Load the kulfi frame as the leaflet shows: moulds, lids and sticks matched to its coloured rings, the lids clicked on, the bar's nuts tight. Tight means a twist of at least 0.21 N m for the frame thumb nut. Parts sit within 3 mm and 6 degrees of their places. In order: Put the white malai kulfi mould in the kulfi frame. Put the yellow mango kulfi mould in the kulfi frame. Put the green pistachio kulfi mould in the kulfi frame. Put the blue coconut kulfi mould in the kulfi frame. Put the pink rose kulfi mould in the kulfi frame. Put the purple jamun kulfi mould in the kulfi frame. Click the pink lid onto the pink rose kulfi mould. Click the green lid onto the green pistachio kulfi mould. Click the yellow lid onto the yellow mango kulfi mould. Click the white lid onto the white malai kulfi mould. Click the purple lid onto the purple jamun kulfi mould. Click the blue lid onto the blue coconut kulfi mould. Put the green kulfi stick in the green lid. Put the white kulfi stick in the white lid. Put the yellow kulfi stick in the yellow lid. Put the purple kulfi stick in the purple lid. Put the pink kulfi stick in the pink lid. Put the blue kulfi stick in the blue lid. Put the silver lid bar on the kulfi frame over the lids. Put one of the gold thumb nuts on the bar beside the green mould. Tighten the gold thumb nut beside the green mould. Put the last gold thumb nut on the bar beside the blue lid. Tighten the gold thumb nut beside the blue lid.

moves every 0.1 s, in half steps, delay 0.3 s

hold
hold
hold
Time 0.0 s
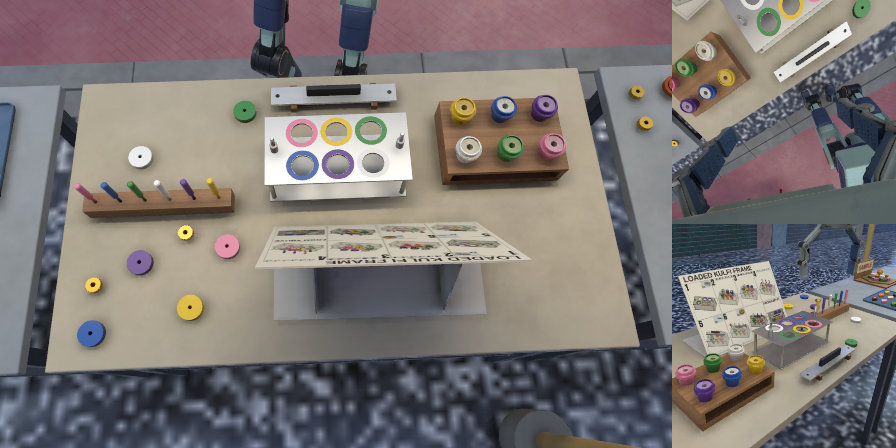C572 R536667417500600500404500527138e498570492

Re492500497
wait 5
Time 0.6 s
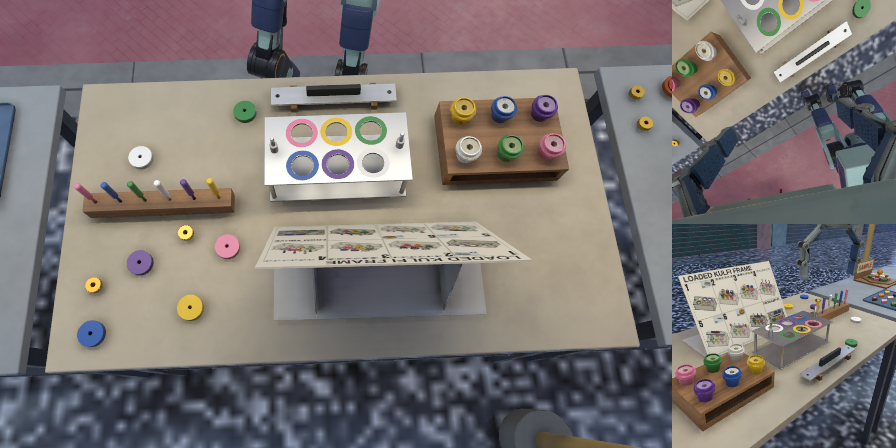C572 R536667417500600500404500527138e497570492

B501500501
B509501510
B523502524
B538503539
B550505551
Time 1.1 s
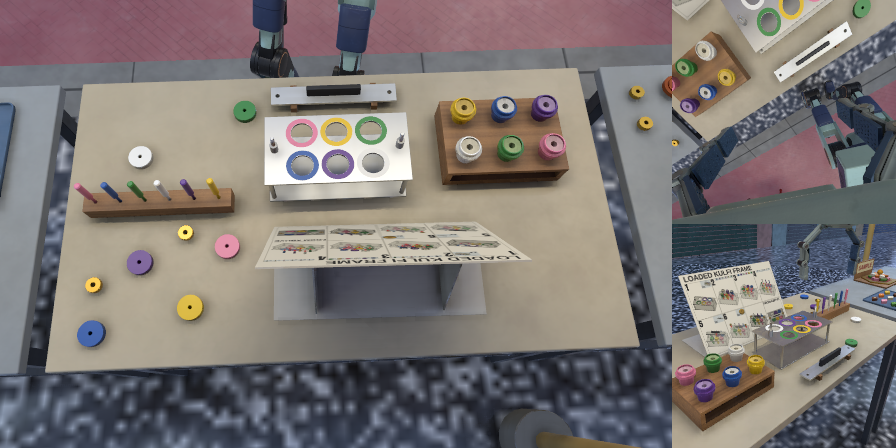C572 R536666417500600500404500527138e497570492

B556506558
B558507560
B553506556
B545505548
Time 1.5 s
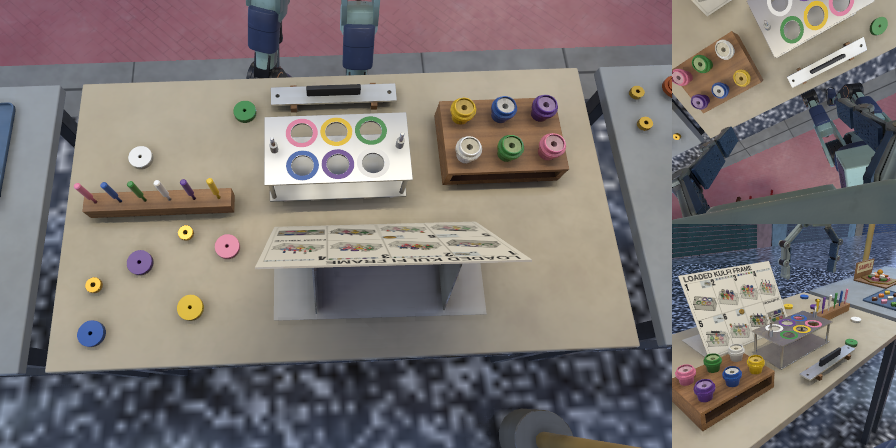C572 R546666406500600500401500514138e497570478

B533503535
B518502520
hold
hold
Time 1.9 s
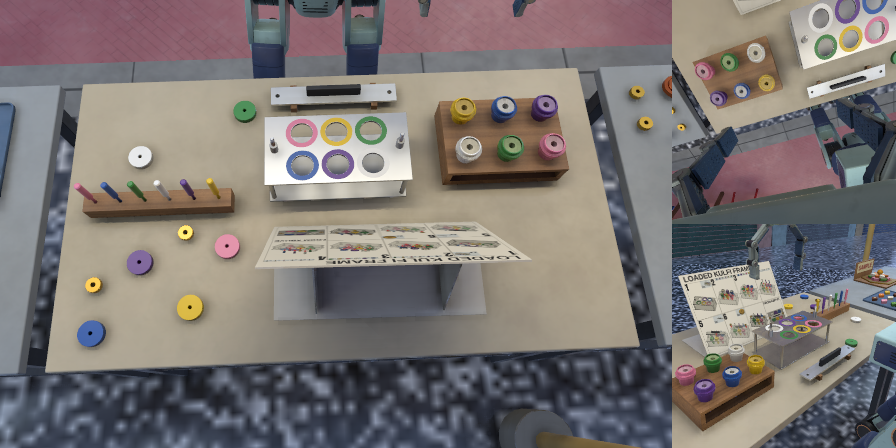C572 R560667393500600500400500498138e500570456

hold
hold
hold
hold
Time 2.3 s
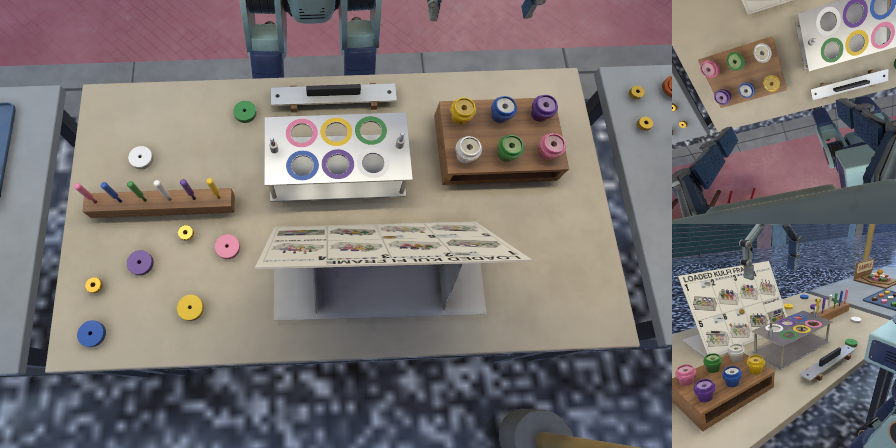C572 R562666393500600500400500496138e502570452

R502512494500504500500
R505526486500508500460
R510548473500516500460
R513566461500522500460
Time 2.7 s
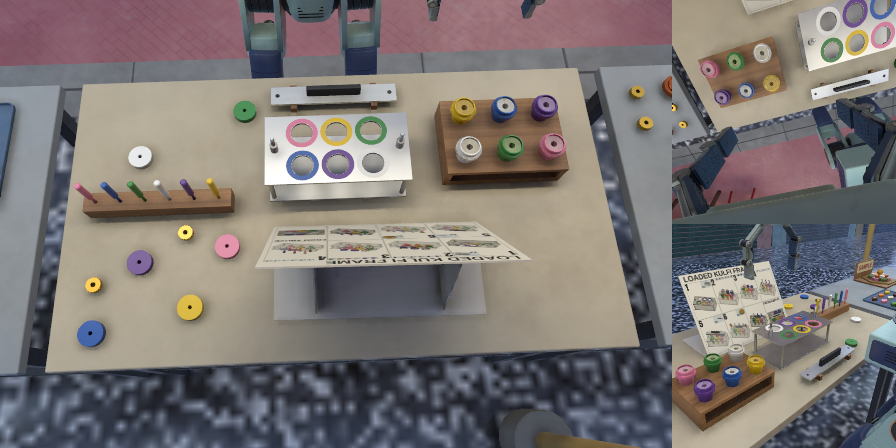C572 R562667392500600500400500496138e502570452

R514578455500524500460
R516580455500526500460
R517580457498526498464
R516582453498526498500
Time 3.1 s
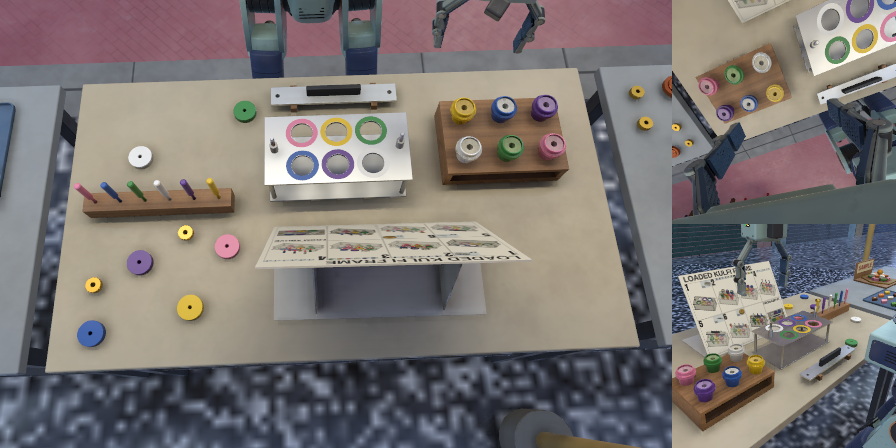C572 R564679385500600501400500510113e506572445

R516580453498526500500
R516580455498526500500
R517578457498526498500
R515572459498524498500
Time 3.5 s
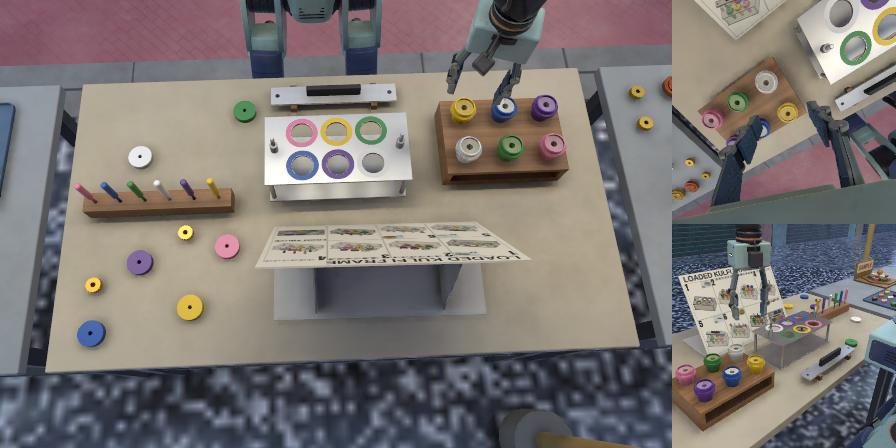C572 R567697375500600501404499529070e515579432

R512554469498518498500
R507534481498510498500
R503514492498504498500
R500504498500502500500
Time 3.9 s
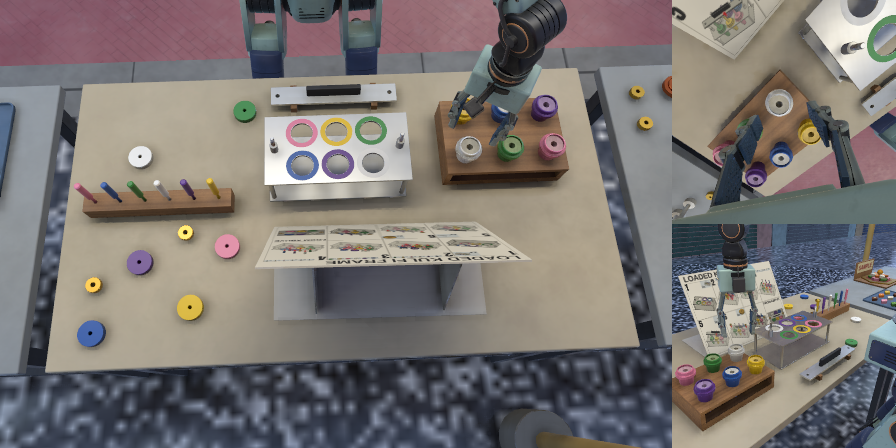C572 R570714366499600501412499547070e524589420

R500500500
hold
hold
R500504502
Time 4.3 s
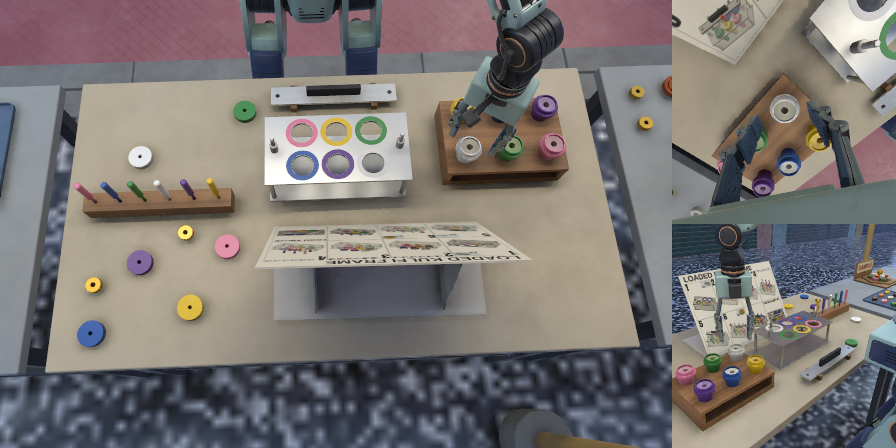C572 R571717364500600500413500550070e527592418

R502512504
R502524504
R502532504
R502534502
R500528500
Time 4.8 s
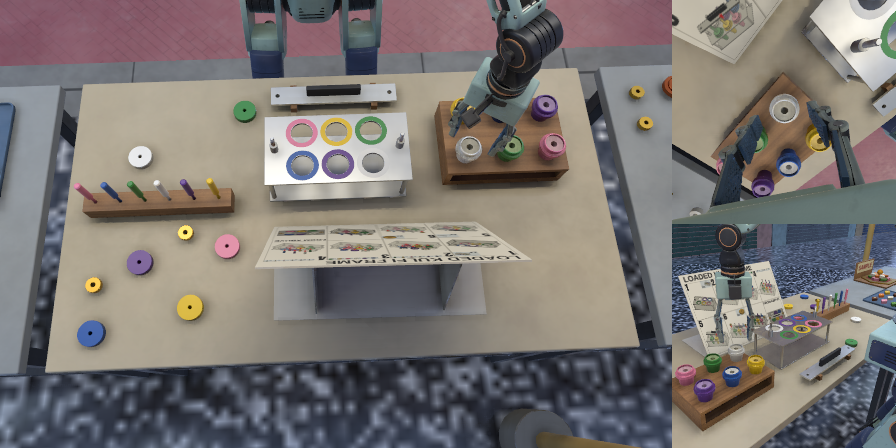C572 R571718365500600500413500550070e527592417

R500520500
R500512500
R500506500
R500502500
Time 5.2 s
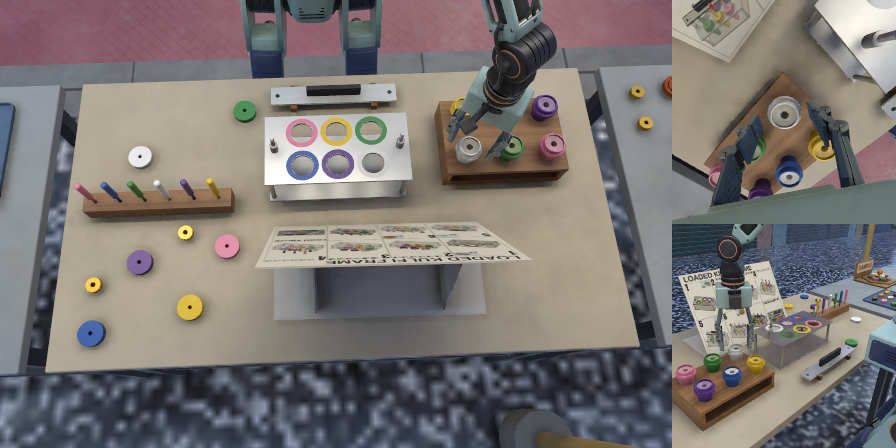C572 R572725365500600500413500550070e529595415

R500500500498500498473
hold
R500500500500500500500
R500500500
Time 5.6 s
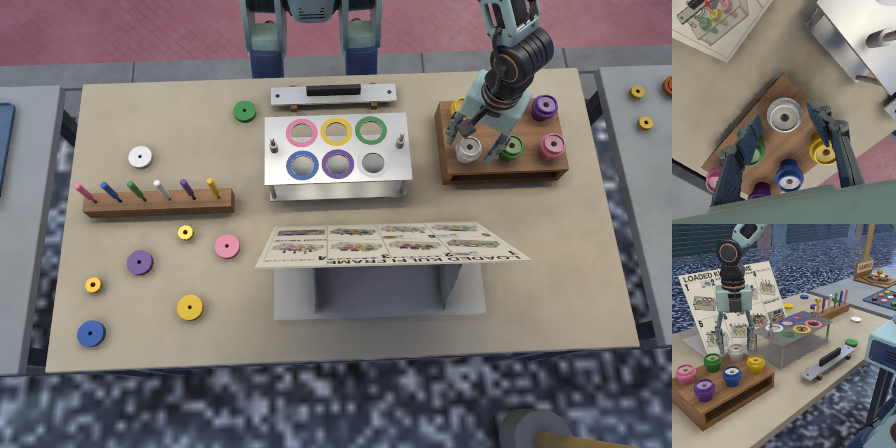C572 R572727365500600500413500550070e530596414

hold
hold
R500500500500500500492
hold
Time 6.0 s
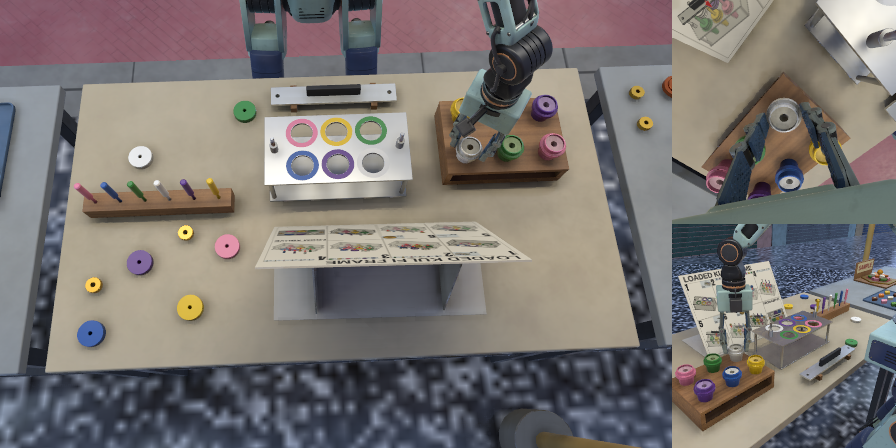C572 R572726365500600500413501550050e530596415

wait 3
R500488500
R500474500
R500450500
R500430500
R498420502
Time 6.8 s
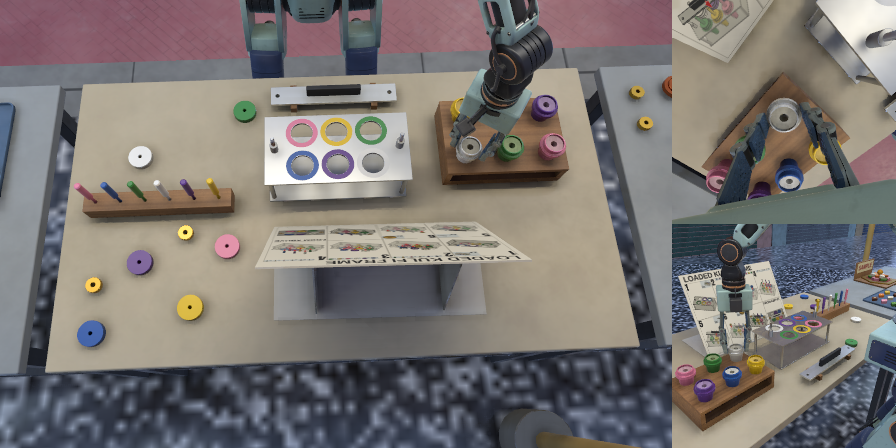C572 R572726365500600500413500550050e529595415

R496420498
R487432487
R472448474
R451466458
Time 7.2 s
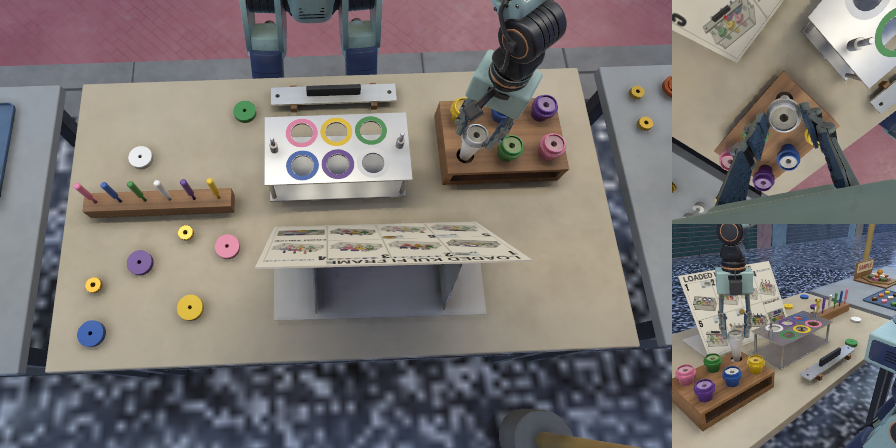C572 R572712365501600499413501550050e525589420

R433482443
R425490436
R423494438
R426494454
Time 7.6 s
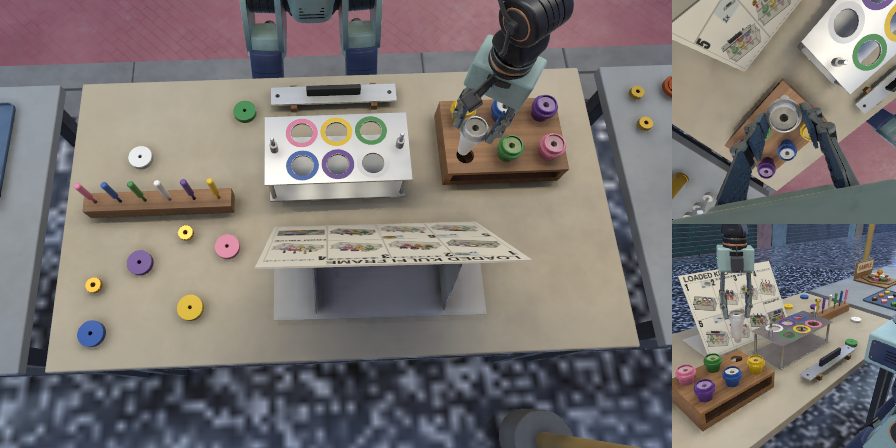C572 R565700360500600500413501550050e520585422

R429494469500498502500
R433496493
R439498517
R442496529498500500500
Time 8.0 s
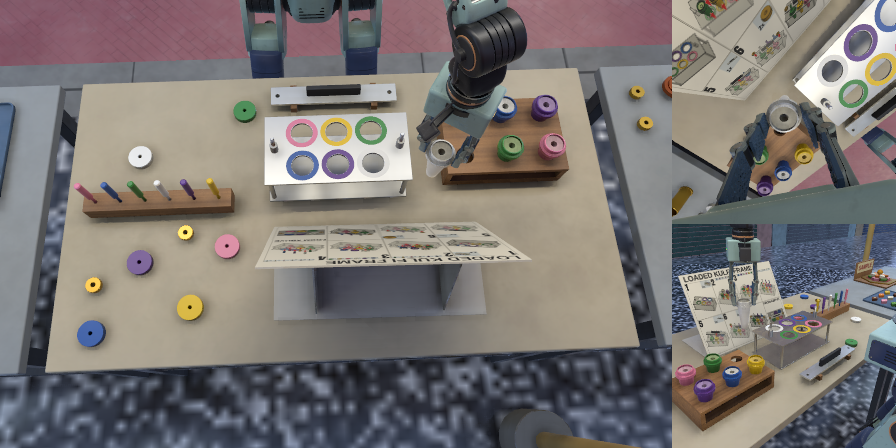C572 R549698347501600500413501550050e513586417

R442496531
R444498531
R448498528
R460498523
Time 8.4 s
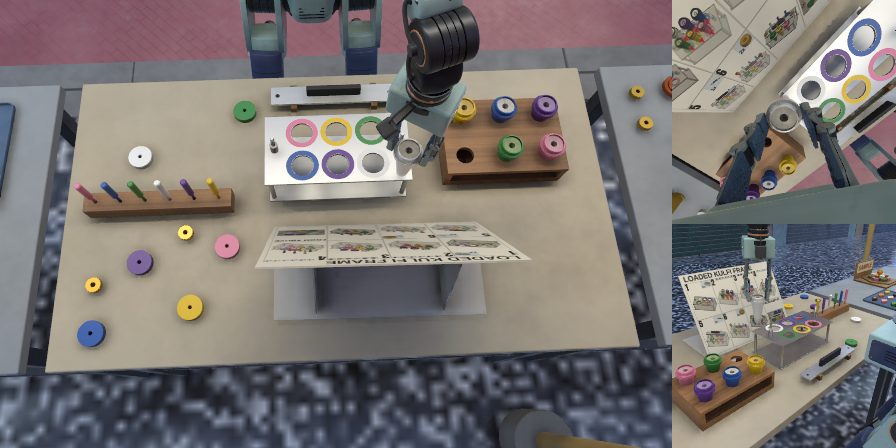C572 R533697350500600499413501549050e506581423

R475498514
R489500507
hold
hold
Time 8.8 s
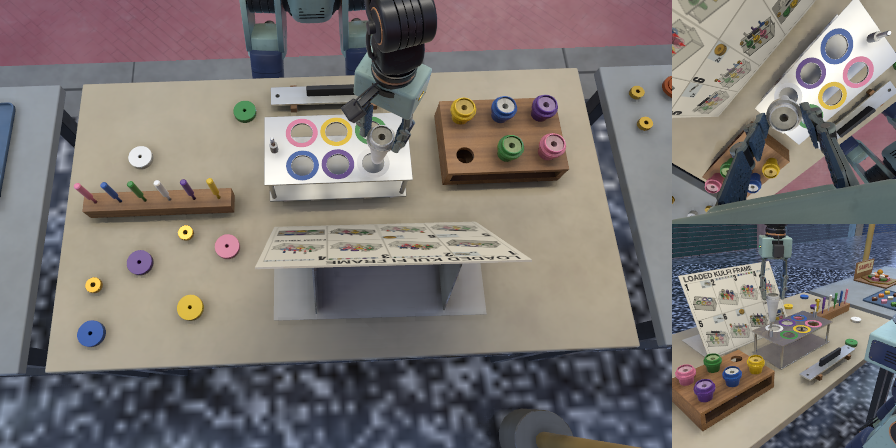C572 R524697355500600499413501549050e502578427

hold
R502514500
R504532500
R504556500
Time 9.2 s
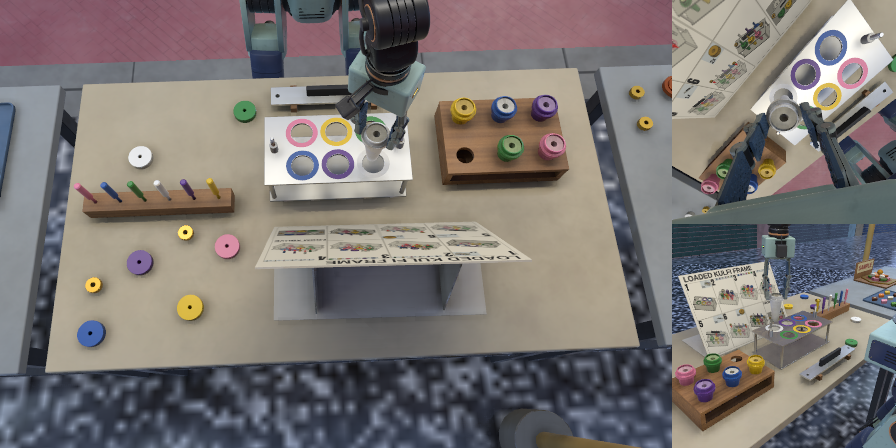C572 R522697356500600500413500549050e502578427

R504576502
R502580500500498498500
R500574500
R500558500500500500500
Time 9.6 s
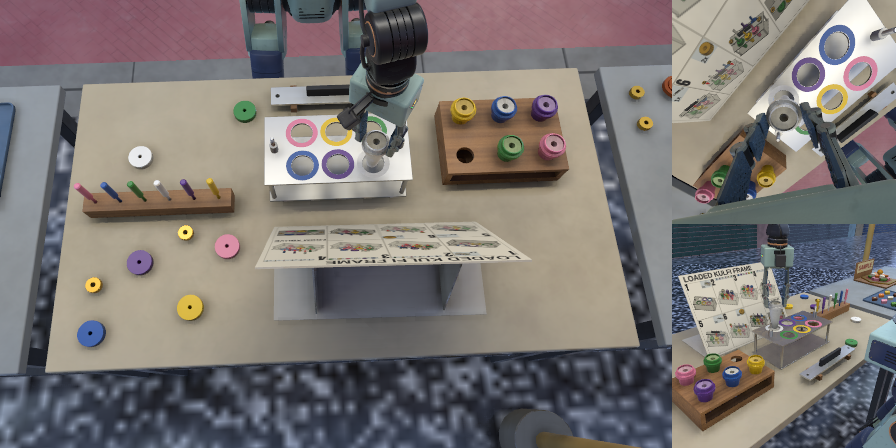C572 R523706356500600500413500549050e503580424

R500540500
R500526500
R500516500
R500506500
